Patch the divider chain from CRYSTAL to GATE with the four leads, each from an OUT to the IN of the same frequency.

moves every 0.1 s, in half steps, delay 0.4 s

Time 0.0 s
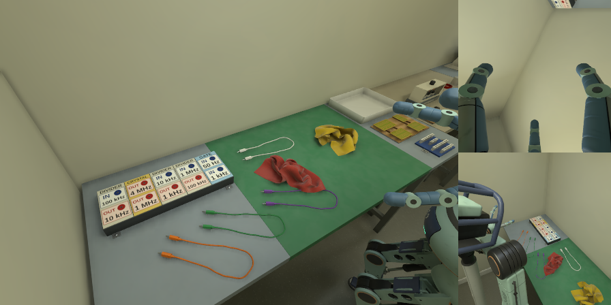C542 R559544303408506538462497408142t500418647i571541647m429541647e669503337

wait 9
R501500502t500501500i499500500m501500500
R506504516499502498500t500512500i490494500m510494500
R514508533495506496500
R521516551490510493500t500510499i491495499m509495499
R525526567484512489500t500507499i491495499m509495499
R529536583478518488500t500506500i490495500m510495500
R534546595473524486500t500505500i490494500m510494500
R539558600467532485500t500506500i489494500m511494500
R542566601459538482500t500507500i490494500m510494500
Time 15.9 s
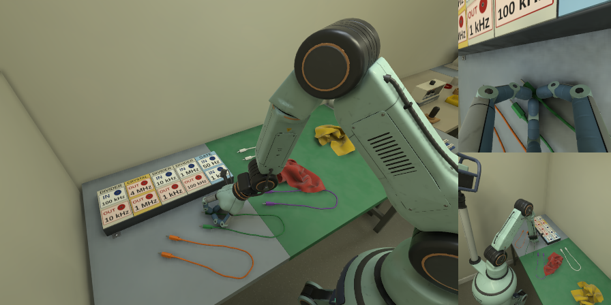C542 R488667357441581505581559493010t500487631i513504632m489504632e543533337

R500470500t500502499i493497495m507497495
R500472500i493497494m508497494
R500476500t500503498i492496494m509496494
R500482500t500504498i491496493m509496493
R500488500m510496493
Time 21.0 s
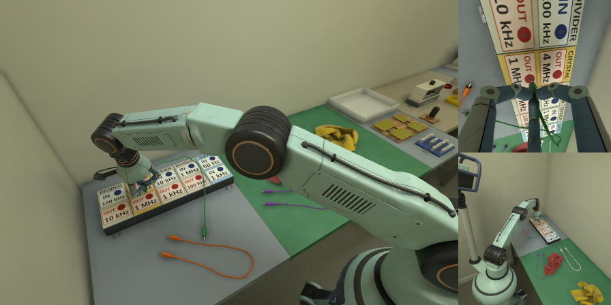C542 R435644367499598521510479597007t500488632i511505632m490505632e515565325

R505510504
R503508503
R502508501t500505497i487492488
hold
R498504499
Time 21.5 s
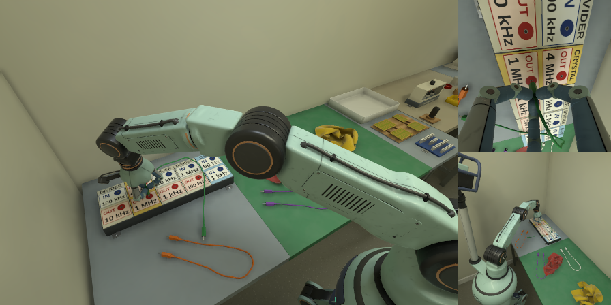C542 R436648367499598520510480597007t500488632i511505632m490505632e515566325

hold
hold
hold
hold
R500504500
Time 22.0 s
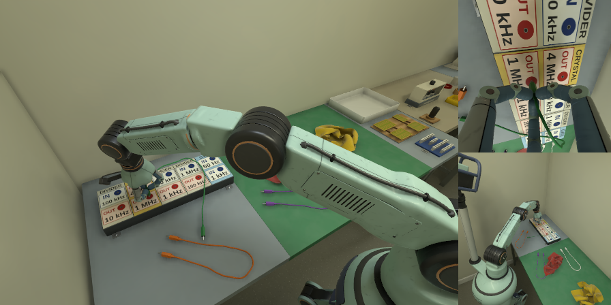C542 R436649367499598520510480597007t500488632i511505632m490504632e515566325

R500508500
hold
hold
hold
hold
R500506500
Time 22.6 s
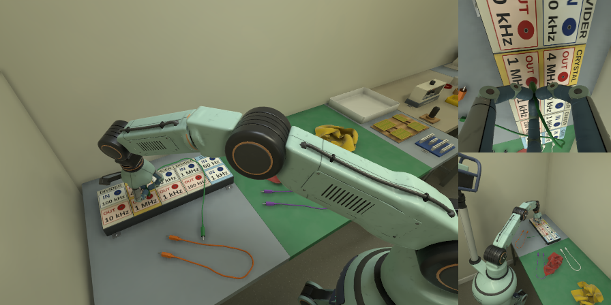C542 R436649367499598520510480597007t500488632i511505632m490504632e515566325

R500510500
R500514500
R500518500
R500522500
R500522500
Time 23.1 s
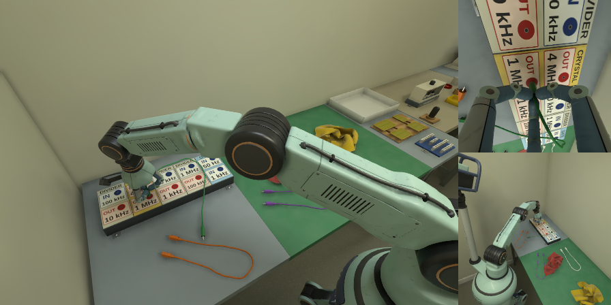C542 R436650367499598520510480597007t500488632i511505632m490504632e515566325

R500522500
R500518500
hold
hold
hold
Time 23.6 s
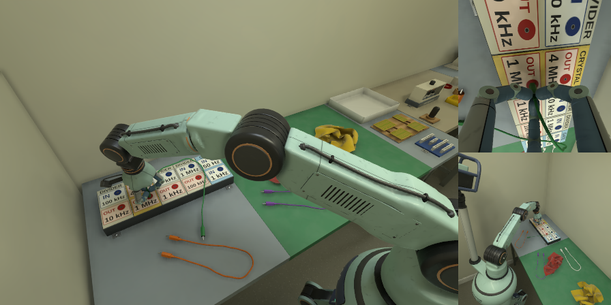C542 R436652367499598520510480597007t500488631i511504631m490505631e515567325

hold
R500508500t500503499i493496495m506497496
R500500500500500500500t500499500i499500500m501500500
R500498500t500498500i502501500m498501500
R500492500t500495500i504502500m496502500
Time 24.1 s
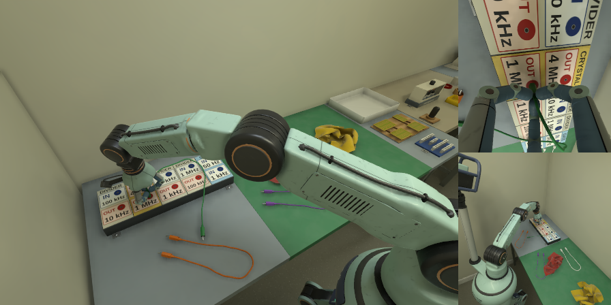C542 R436652367498598520510480597007t500488631i511505631m490505631e515568326

R499470496t500493500i507504500m492505500
R498446491t500494501i506504501m493504501
R496420491495502503500i504504501m495503501
R498402491490508507500
R529406493477520514500m499501501
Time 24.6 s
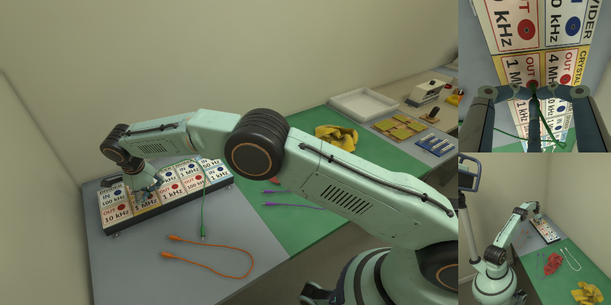C542 R436651367499598520510480597011t500485631i512505631m489506631e515567325

R562424492465532521500i500501501
R583448486460540526500
R589472479462546525500
R587484477465552521500
R584486475467556520500
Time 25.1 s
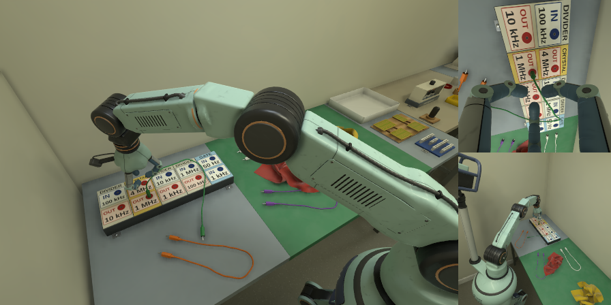C542 R437630365493599512518489598025t500479632i518510632m482510632e521553325

R580488474470556517500
R576490473473558513500
R574492473476560512500
R576496471481562509500
R579500468484562504500
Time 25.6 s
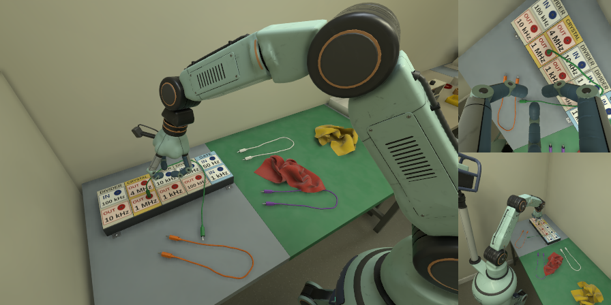C542 R459621358469594488556528578025t500479632i518511633m482510633e545525326

R578506466485560502500
R571518468487554501500
R562532472492546498500
R543542479495532496500
R524546488497518497500
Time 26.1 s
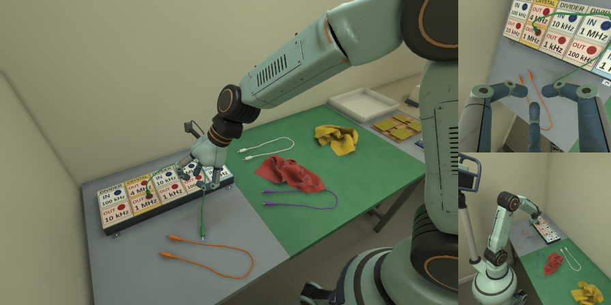C542 R478619351453588492582547533025t500479632i518511633m482510633e565510316

R509540496499508498500
R502526499
R501514498
hold
hold
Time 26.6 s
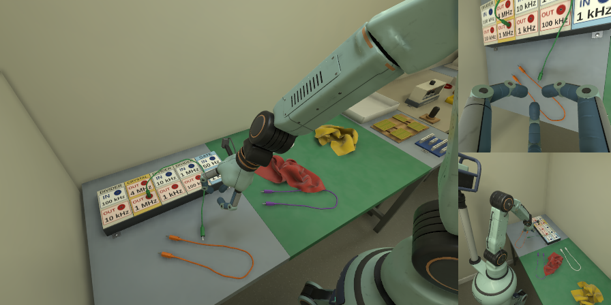C542 R494628344451587505587549492025t500479632i518511633m482510633e571507311

hold
R491506502502488501500
R484514504502474501500
R480520505501460502500
R480520505501450502500
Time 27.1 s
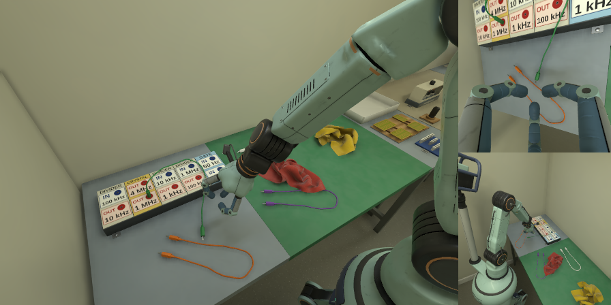C542 R494632344452588505587548491025t500479632i518511633m482510633e568508312

R480522505504442501500
R480524505504438501500
R482524505504436501500
R482522505504436501500
R482522503502436501500
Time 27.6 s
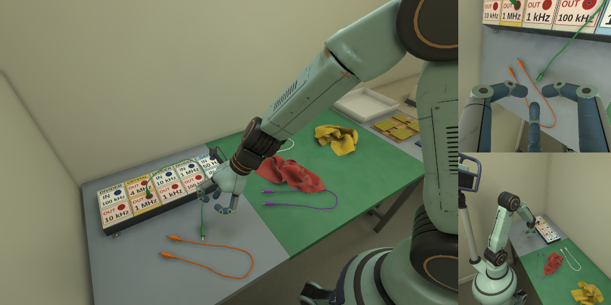C542 R490636344452587491585549521025t500479632i518511633m482510633e563512318

R484522504502436501500
R484524504502438499500
R482524503501438498500
R483526501499436498500
R485530500499438498500
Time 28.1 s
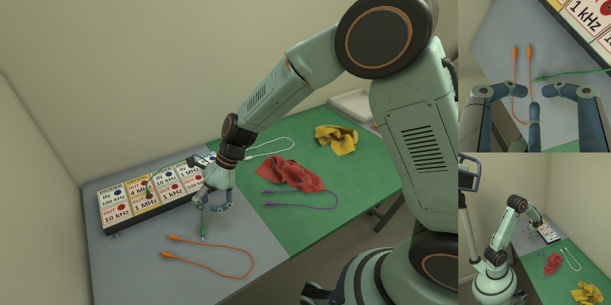C542 R485642345465588467556548568025t500479632i518511633m482510633e552521329

R485530500497444495500
R487528501497452495500
R492526498499464498500
R495524496499472498500
R496518499499484498500
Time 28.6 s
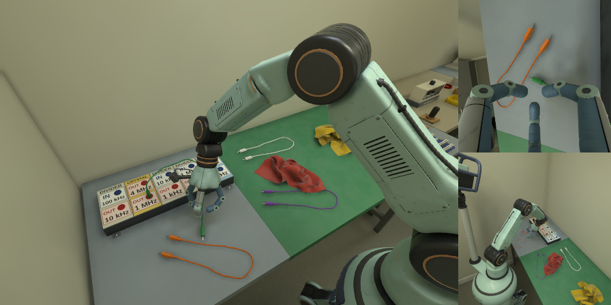C542 R482649345491588454509547588025t500479632i518511633m482510633e540535336

R498516499499494498500
R501510498500498500500
hold
R500500500500500500500
hold
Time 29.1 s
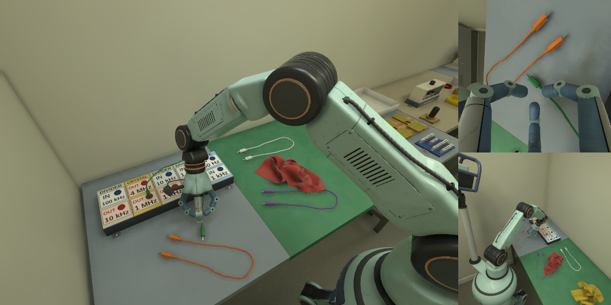C542 R480656345507587452487549586025t500479632i518511633m482510633e532546338

hold
R506512493500504500500
R512522487500508500500
R515530483500512500500
R514536485500514500500
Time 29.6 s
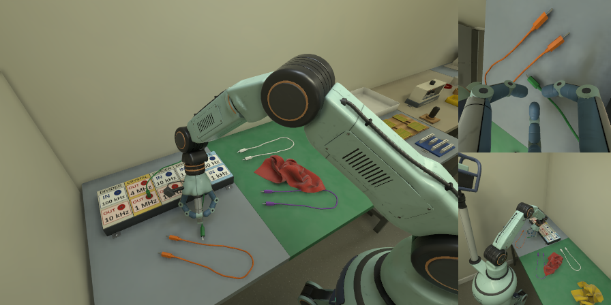C542 R480657345508587452486549586025t500479632i518511633m482510633e531547338

R509534490
R504528495500504500500
R501520496
R501512498
R501508498
